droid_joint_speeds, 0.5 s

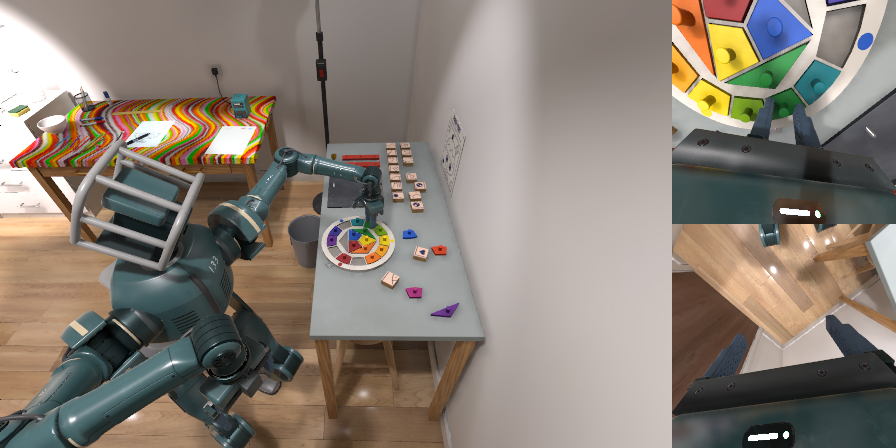R joints 134 32 -103 97 -52 97 -117, 398 -123 282, 0 0 -100, 0 100 0, 110. L joints 75 106 -82 90 -86 83 -143, 265 635 33, 0 0 -100, -80 60 0, 28. Torso joints 277. Base. Camera 697 -232 967, -40 59 -70, 85 53 -4

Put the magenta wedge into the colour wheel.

[0.00, 0.00, 0.00, 0.00, 0.00, 0.00, 0.00, 0.00, 0.01, -0.12, 0.23, 0.04, -0.04, 0.23, 0.16, 0.75, 0.000, 0.000, 0.000, 0.000]
